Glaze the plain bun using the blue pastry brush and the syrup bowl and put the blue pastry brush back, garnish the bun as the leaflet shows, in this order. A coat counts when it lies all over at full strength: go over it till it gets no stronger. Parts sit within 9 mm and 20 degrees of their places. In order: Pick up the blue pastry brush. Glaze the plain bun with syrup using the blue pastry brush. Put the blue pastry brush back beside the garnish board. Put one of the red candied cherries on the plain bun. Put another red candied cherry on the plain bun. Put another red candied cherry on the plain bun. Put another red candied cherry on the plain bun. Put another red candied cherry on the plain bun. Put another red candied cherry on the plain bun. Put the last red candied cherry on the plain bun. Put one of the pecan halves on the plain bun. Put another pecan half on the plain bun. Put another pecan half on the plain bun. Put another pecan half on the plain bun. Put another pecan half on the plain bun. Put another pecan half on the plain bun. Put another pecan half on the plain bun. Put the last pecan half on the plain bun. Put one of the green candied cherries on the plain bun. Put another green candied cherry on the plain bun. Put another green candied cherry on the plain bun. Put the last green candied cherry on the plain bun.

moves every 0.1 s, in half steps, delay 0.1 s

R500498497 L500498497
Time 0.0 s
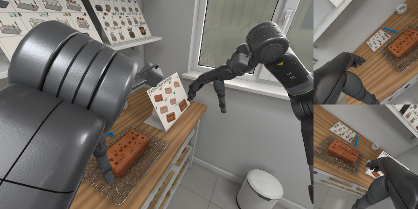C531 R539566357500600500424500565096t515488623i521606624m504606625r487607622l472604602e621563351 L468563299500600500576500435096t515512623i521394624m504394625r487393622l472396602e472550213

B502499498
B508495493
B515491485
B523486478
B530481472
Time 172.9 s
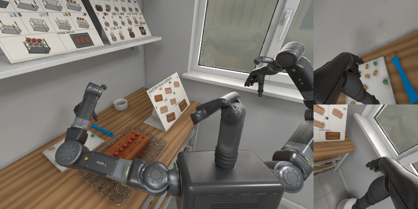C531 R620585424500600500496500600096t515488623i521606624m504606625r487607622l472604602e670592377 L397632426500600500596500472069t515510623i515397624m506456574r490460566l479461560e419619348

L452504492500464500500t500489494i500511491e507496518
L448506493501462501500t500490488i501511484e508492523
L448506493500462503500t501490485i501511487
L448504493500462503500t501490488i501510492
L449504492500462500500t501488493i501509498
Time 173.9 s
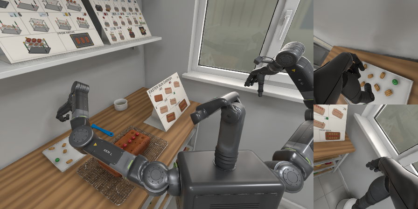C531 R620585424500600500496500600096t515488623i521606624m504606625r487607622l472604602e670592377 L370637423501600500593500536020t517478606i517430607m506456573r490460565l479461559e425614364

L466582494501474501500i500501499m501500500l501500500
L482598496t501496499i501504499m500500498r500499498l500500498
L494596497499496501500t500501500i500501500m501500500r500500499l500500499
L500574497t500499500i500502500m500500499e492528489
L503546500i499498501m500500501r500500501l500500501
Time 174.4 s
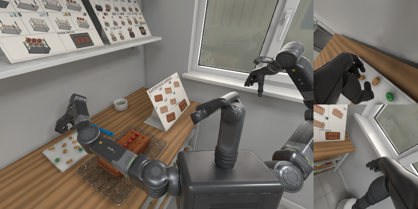C531 R620585424500600500496500600096t515488623i521606624m504606625r487607622l472604602e670592377 L362659422500600499585500553015t517475606i518433607m506456573r490460565l478461559e427622370

L503518497
L503504497i500498500
Lt500501500
hold
hold
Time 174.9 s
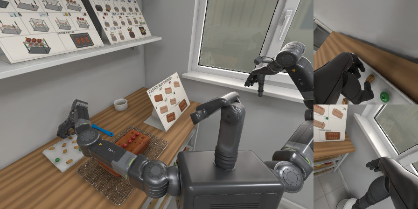C531 R620584424500600500496500600096t515488623i521606624m504606625r487607622l472604602e670592377 L362666422500600499585500553015t517474606i517431608m506456574r490460566l478461560e426624368

hold
hold
L506494500
hold
hold
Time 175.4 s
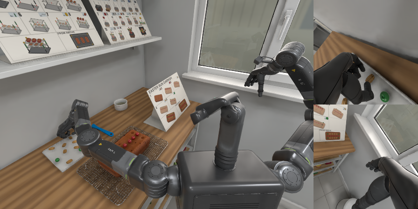C531 R620585424500600500496500600096t515488623i521606624m504606625r487607622l472604602e670592377 L363666422500600499585500553016t517475606i517431607m506456574r490460566l478461560e426624368

hold
L504514496503494500500
L504530493503490500500
L503530494500492500500
L503518497
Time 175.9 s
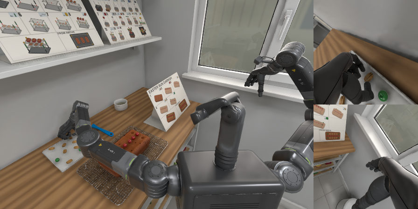C531 R620585424500600500496500600096t515488623i521606624m504606625r487607622l472604602e670592377 L363669422500600500583500556016t517475606i517431607m506456574r490460566l478461560e426625368

hold
L503502497
Lt500499500
L501502499t500496500i500503500m500500498r500500498l501500498
Lt501494499i501505499m500500497r500500497
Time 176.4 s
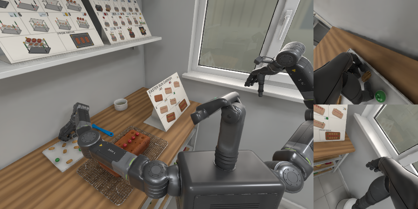C531 R620585424500600500496500600096t515488623i521606624m504606625r487607622l472604602e670592377 L363671422500600500582500557016t517475606i517431607m506456574r490460566l478461560e426626369

Lm500500497l501499497
L500502497500500500500t501495499i500504499m500500497r500500497
Lm500500497r500500497l501500498
Li500502500m500500497r500500497l500500498
Lt501498500m500500497r500500497l500500498
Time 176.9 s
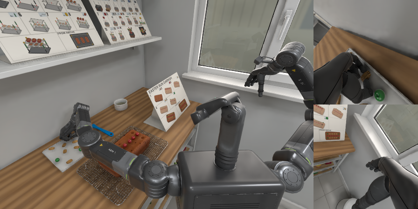C531 R620585424500600500496500600096t515488623i521606624m504606625r487607622l472604602e670592377 L363672422500600501582500557008t517469605i518437605m506456570r490460562l479460556e426626369

L501494496t500497500i500502501m500500497l500500498
L501482496i500502501m500500497r500499497l500499498
L504462496500502500500t500497500i500503500m500500497l500499498
L513436496500504500500t501497499i501504499l500499498
L535426493501512499500t501496499m500499498r500499498
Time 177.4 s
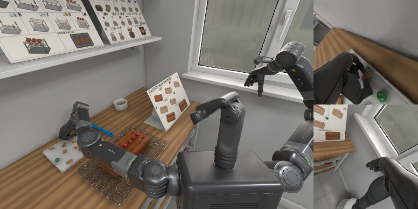C531 R620585424500600500496500600096t515488623i521606624m504606625r487607622l472604602e670592377 L363668422500600500583500556006t517468605i518438607m506456565r490459558l479459553e426625368

L561432490503524497500l500499499
L579440483503532494500t500496499i500504499r499499499
L586444482503534492500r499498499
L591444483503536492500
L592446484501536493500e487492453
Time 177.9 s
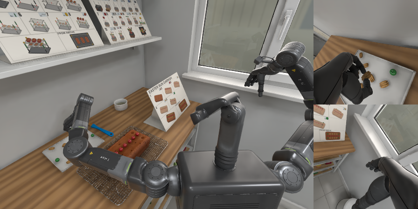C531 R620584424500600500496500600096t515488623i521606624m504606625r487607622l472604602e670592377 L379652419503600502592496538006t518467606i518439607m506455563r490458556l478458551e420622353

L595448484501538493500e490486462
Re501500499 L595454484500538492500e494476463
Re499500501 L593462483499538490500e497472466
L590472483499536490500e500478469
L592478484500536492500e500484475
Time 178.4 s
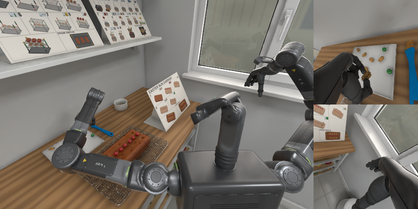C531 R620585424500600500496500600096t515488623i521606624m504606625r487607622l472604602e670592377 L403640415509600501599490505006t517467606i518439607m506455563r490457556l478458551e418618343

L595484484500538492500e500488480
L593490486497538492500
L593496486497538492500
L593498486497538492500
L593498486497536492500
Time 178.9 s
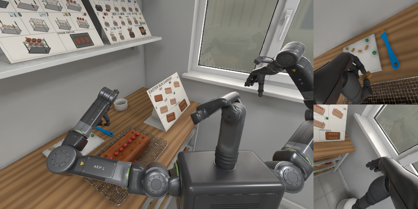C531 R620584424500600500496500600096t515488623i521606624m504606625r487607622l472604602e670592377 L427637411515599496595484472006t517467606i518439607m506455563r490457556l478458551e418616338

L593498486497538492500
L593500486496538493500
L588510486496534493500
L572532490496528493500
L551546491497520494500
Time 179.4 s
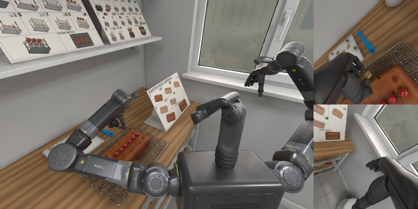C531 R620585424500600500496500600096t515488623i521606624m504606625r487607622l472604602e670592377 L450638407518598488580479444006t517467606i518439607m506455563r490457556l478458551e418614340

L525540494499510496500
L508526497
L501512499
hold
hold
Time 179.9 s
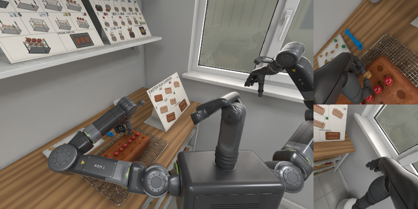C531 R620585424500600500496500600096t515488623i521606624m504606625r487607622l472604602e670592377 L457646406519597485574476437006t517467606i518439607m506455563r490457556l478458551e418616340

hold
hold
hold
L500498500
hold
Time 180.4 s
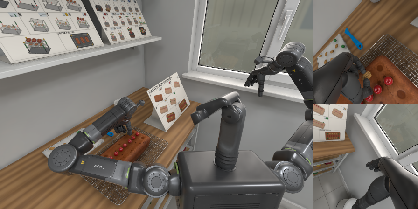C531 R620585424500600500496500600096t515488623i521606624m504606625r487607622l472604602e670592377 L457646406519597485574475437006t517467606i518439607m506455563r490457556l478458551e418616340

hold
L501508496499498501500
L503518492500494503500
L501518493
L501510496
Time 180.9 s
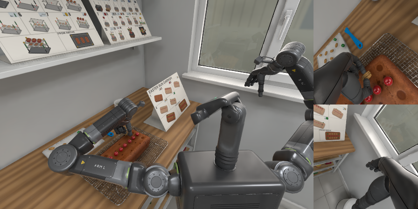C531 R620585424500600500496500600096t515488623i521606624m504606625r487607622l472604602e670592377 L457648406519597485575476439006t517467606i518439607m506455563r490457556l478458551e418617340

L500504497
hold
hold
hold
Lt500498499i500502499
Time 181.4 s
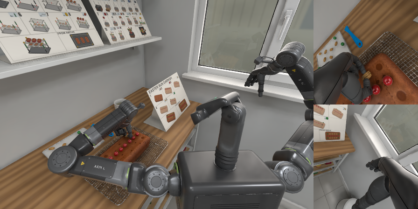C531 R620585424500600500496500600096t515488623i521606624m504606625r487607622l472604602e670592377 L457650405518597485576476439006t517467606i518439607m506455563r490457556l478458551e418618339

Lt499500500i500501500
Lt500501500i500499500
Lt500502500i500498500
Lt501503500i500497500
Lt500503500i499497500
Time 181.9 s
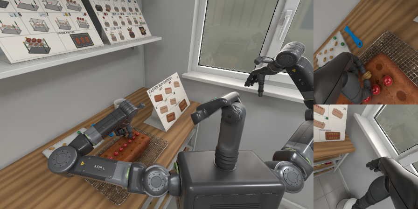C531 R620585424500600500496500600096t515488623i521606624m504606625r487607622l472604602e670592377 L457650405518597485576476439008t517469606i518437607m506455563r490457556l478458551e418618339

Lt500505500i499495500m500501504r500502504l501502502
Lm500502507r500501503l500501503
Lm500502507r500502507l501502506
Lm500500506r500500504l500500504
L501490499m500499504r500500504l500500502
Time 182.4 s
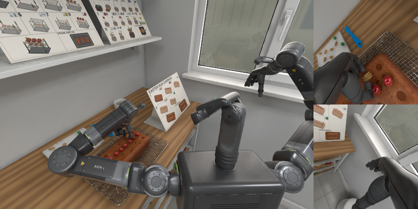C531 R620585424500600500496500600096t515488623i521606624m504606625r487607622l472604602e670592377 L457650405518597485576476439015t517474606i517432607m506457569r490458560l478460554e418618339

L501474499m500499503r500500502l500500502e504482501
L490452501500498500500r500500502
L470432507501492501500m500500501
L445438513501484504500r500501501l501500501
L417462518504476507500r500501501
